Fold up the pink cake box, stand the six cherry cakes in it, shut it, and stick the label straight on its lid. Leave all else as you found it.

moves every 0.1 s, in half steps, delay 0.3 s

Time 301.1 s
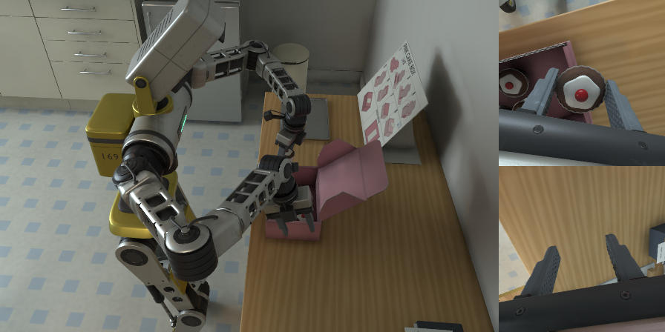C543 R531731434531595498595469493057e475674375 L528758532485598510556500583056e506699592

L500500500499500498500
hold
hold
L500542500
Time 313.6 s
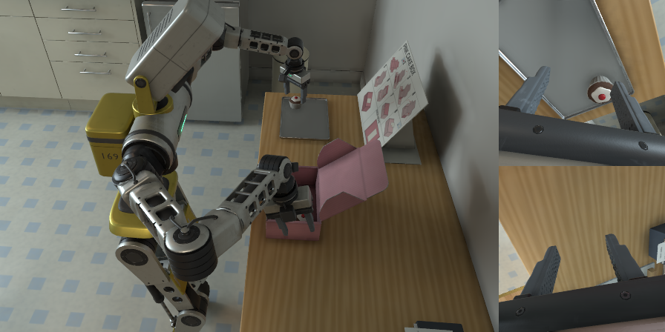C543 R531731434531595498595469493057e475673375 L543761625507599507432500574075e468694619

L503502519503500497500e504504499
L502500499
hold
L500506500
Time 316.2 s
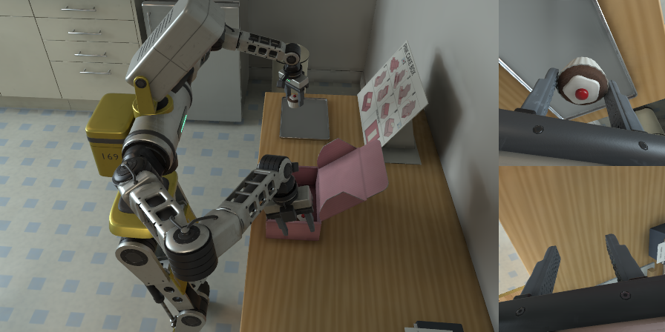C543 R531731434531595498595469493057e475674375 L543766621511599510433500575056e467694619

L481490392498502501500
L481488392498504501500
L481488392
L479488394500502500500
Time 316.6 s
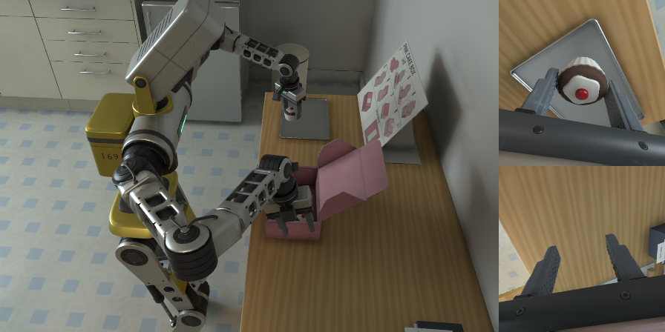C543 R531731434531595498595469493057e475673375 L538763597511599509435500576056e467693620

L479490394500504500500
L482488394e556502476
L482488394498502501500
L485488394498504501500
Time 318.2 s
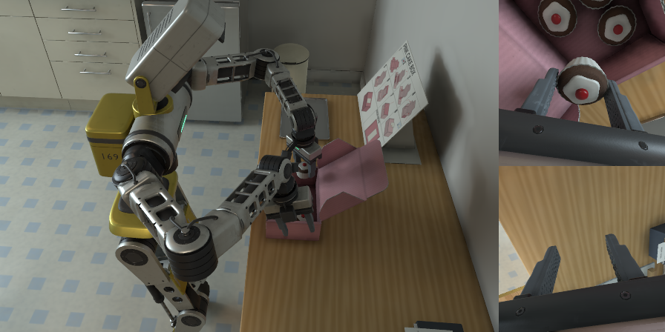C543 R531731434531595498595469493057e475674375 L543758518511599508441500581056e512699580

L500542500
L500582500
L498594501
L500580500
L500562500e498524491
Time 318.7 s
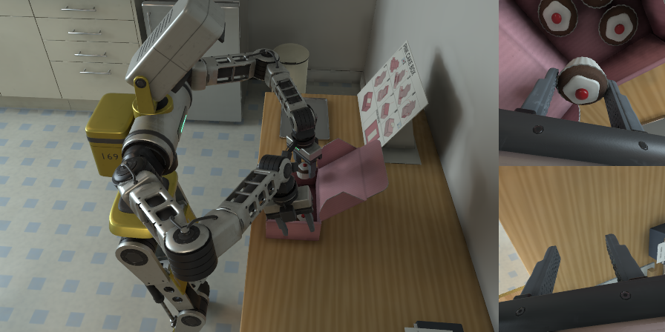C543 R531731434531595498595469493057e475674375 L544761518511599508441500581056e512701580

L500544500499500498514
L500524500499500498508
hold
hold
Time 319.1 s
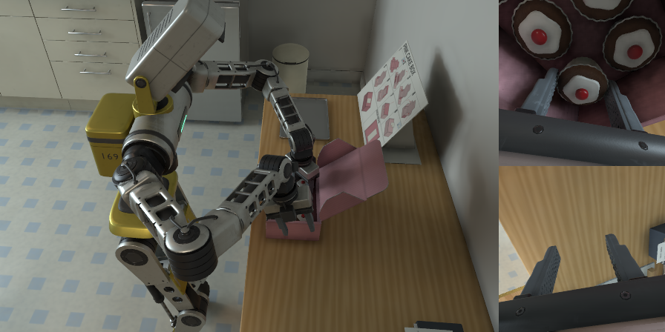C543 R531731434531595498595469493057e475674375 L544779518511599508441500581056e511709578

L498492501
L500456500
L500416500
L503402500500504500500
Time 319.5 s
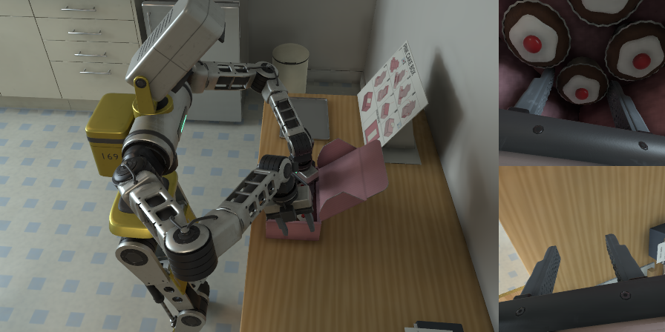C543 R531731434531595498595469493057e475674375 L544782518512599508441500581064e511710578

R501496507 L505406503500510500490e505452509
R508482543 L514418507500518500500e502454511
R517464581 L520430511502526499492e499462511
R520456599 L524438516502532499500e496466514
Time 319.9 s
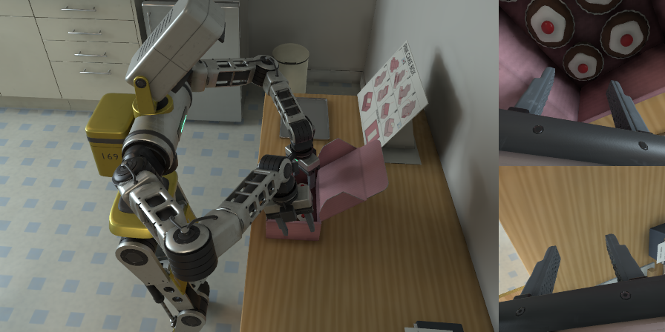C543 R531731434531595498595469493057e475674375 L544767518512599508442501581064e511704580

R518456601 L526438515502536499491
R518456601500502500500 L526438512502536499500
R520456599e547462589 L527440513502534499495
R520456599e539464591 L531450518500534497500
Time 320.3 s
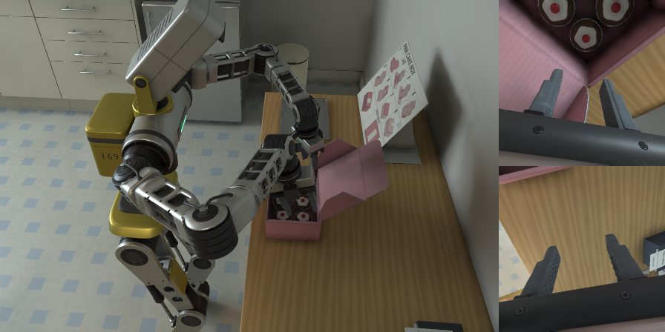C543 R534725449531595498595469494057e485667386 L548751520514599506458501591046e511695583

R520458599e534472592 L538462523500536497500
R520458599 L549478526500536497500
R520460599 L552494529502532499500
R517464591 L533502519502520499500
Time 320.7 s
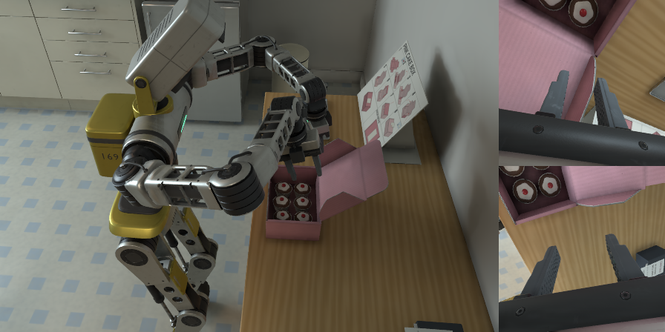C543 R539715471530595497595470493057e496660405 L554738523517599502484501599032e510689585

R514470575
R507482542
hold
L502500499
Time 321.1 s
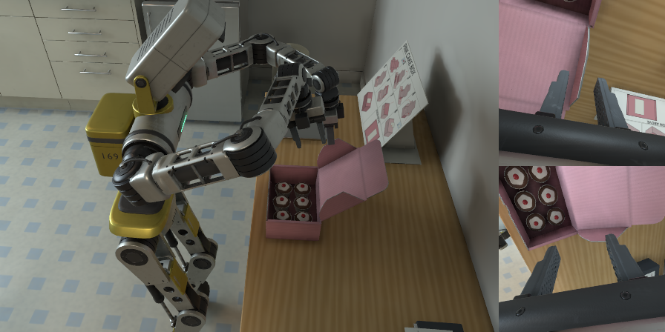C543 R543706493530595497595470493057e502656426 L563735529518598499506500600032e510688586

R502500499
L500502500
L503518500
L507536499
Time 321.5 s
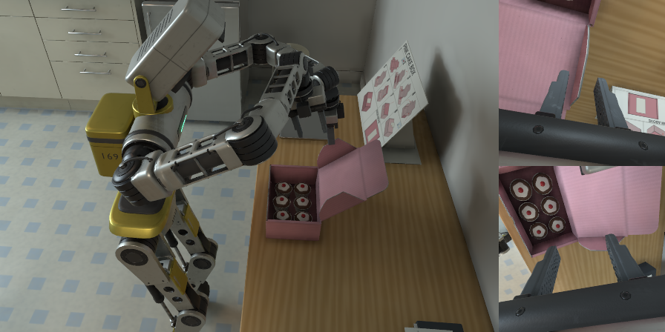C543 R544704498530595497595470493057e502655432 L563735528518598499507500600032e510688586

R500500500 L510544499
L509542498
L507542499499500498500
L507540499499500498468
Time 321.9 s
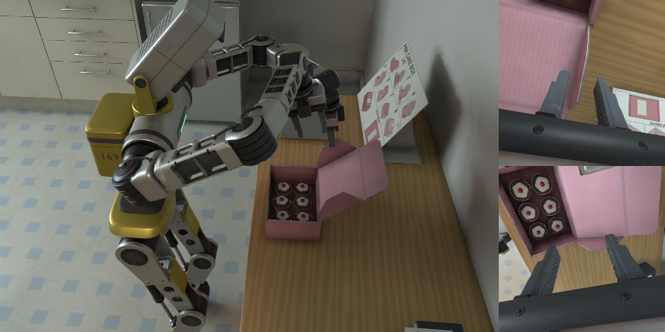C543 R544704498530595498595469493057e502655432 L564739528518598499507500600032e510690586

L506526500
L503510500
hold
hold
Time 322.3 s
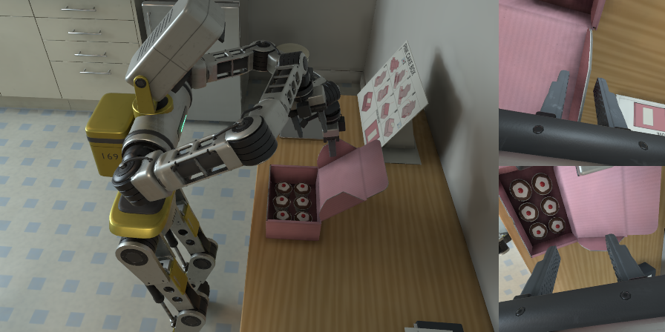C543 R544704498530595498595469493057e502655432 L566748528518598498507500600019e510695585

hold
L500504500502500496500
L491502502501500483500
L483498502499500469500e476496539
L477496504497500463500
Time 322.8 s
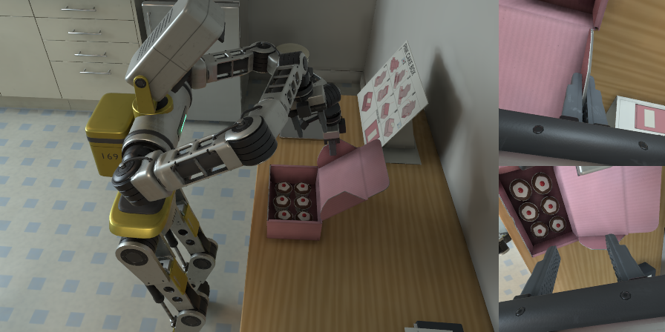C543 R544704498531595498595469493057e502655432 L566749528519598498507501600003e510695585

L476498502497502463500
L476500502497500463500
L476502502500500463500
L476504502498500464500
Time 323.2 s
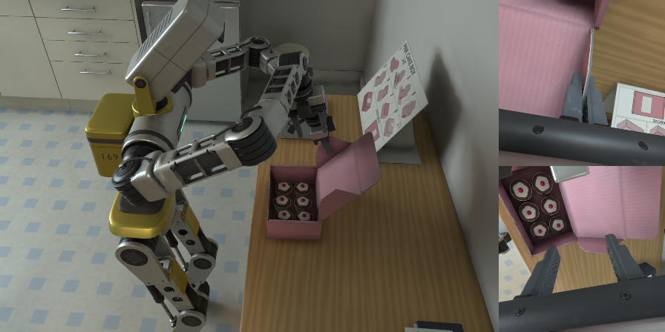C543 R544704498530595498595469493057e502655432 L562747528541591497507500600003e506695592

L474506504498500464500
L474508504498500464500
L474508504498500464500
L476510502498500464500
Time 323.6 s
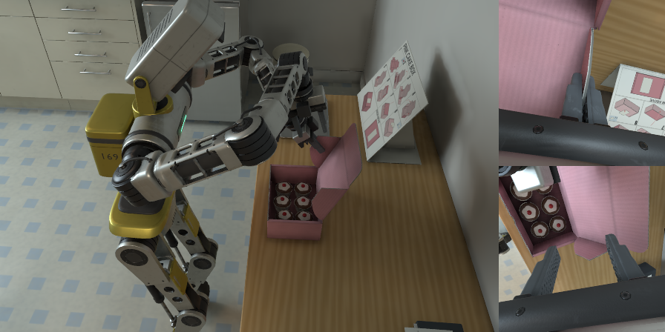C543 R544704498530595498595469493057e502655432 L557747529565576496507500600003e500698599

L476512502497500466500e484530506
L476514502498500467500e487530503
L476514502498500467500e486536499
L477516501498500467500e486540496
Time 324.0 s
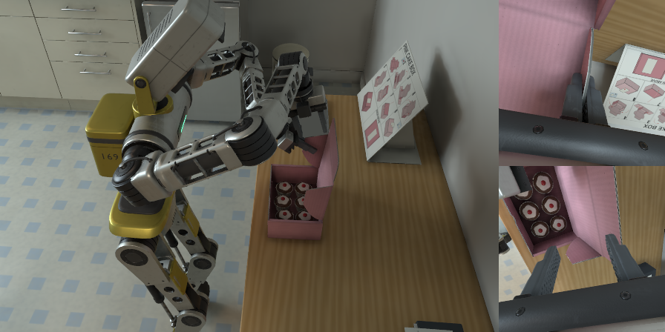C543 R544704498530595498595469493057e502655432 L551747529584553494507500600003e495704602

L479516503497500466500e489538494
L479518503497500466500
L480516501499500469500
L487510500500500482500
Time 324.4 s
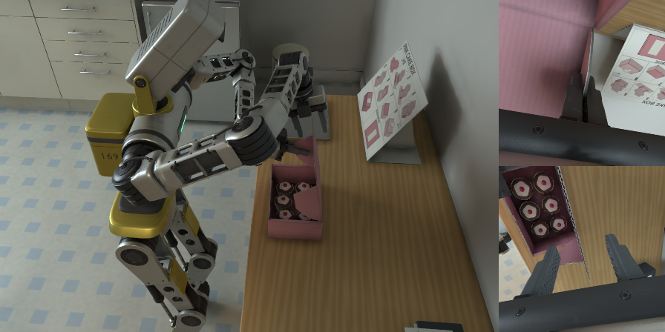C543 R544704498530595498595469493057e502655432 L546750530596528493507500600003e492712602

L494504500
hold
hold
R507546502
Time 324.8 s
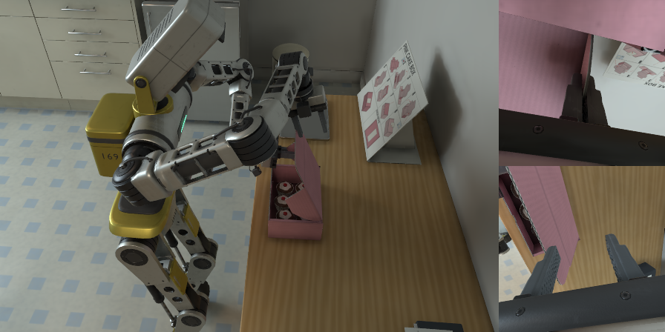C543 R544704498530595498595469493057e502655432 L543752530599508493507500600003e490720600

R508586503
R486580502499498511500
R460552503501498523500
R457546503503500531500
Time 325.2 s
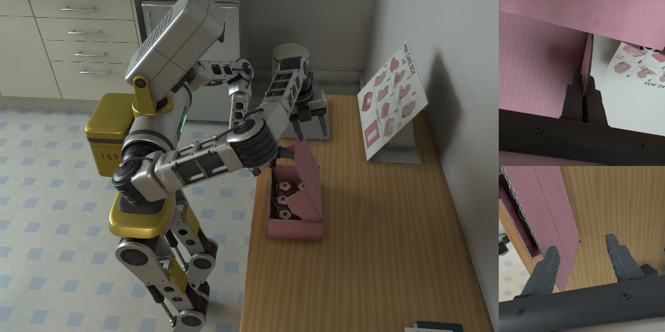C543 R544711498530595497595469493057e503657432 L543752530599509493507500600003e490720600

R467552502502500536500
R482560500503500537500
R492564499502500536497
R502558499500500534500
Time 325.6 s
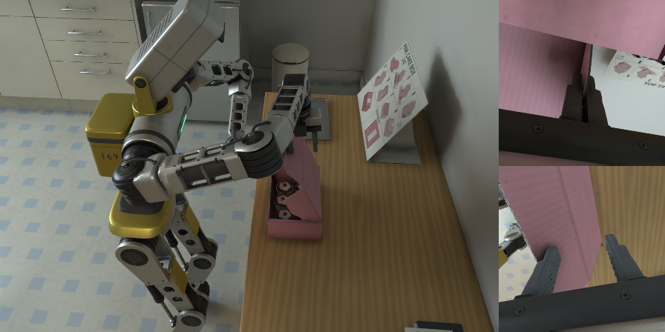C543 R538722499513599499599487493056e506664431 L543753530599508493507500600003e490720600

R509550498502500527500
R511540498501500504500
R514528498498500486500
R506506498498500491500
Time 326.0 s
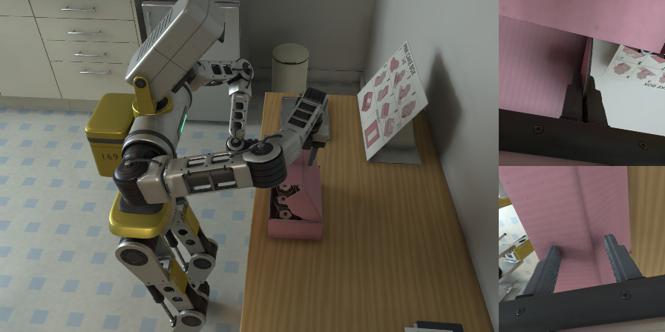C543 R536734499485599501599515493054e509675435 L543752530599509493507500600003e490720600

R496490498500500506500 L500498500499500498531
R496490498
hold
hold
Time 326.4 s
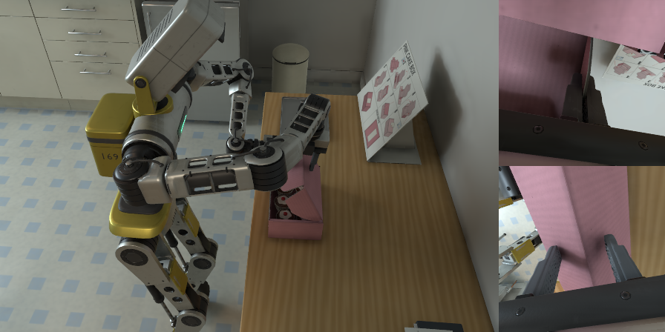C543 R537737499486599501599514493054e510678435 L543752530599509493507500600005e490720600

L496504501501500502504
L474514501
L450524501500500500505
L440528501e488524495
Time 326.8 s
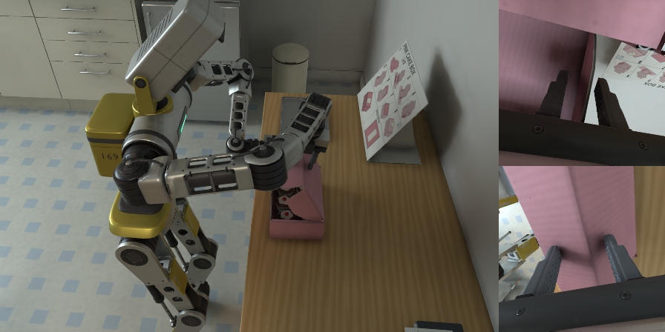C543 R536736499484599501598516494054e510678435 L543752530599509493507500600038e490720600

L444526503e489522494
L467516502
L489504499
hold
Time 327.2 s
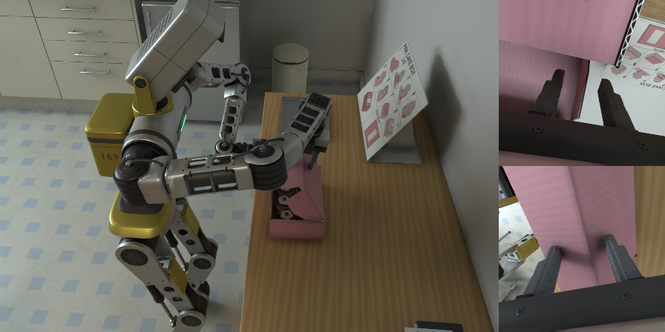C543 R536736499484599501598516494054e510678435 L532757530599509493507500600043e488723600

hold
L507500544501504510500
L512500587500508521500
L517500591498510525500
